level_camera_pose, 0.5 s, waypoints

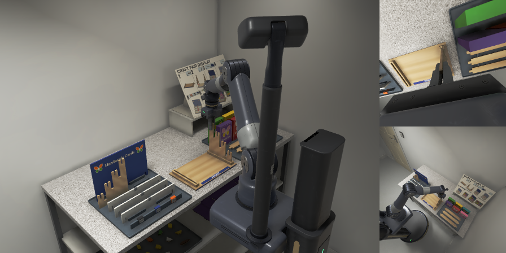R 93 848 1604, 0 100 0, 71 0 70, 6. Base. Camera 1821, -1 46 89, 100 2 0
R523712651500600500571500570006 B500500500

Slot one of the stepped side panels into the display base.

R523712651500600500571500570024
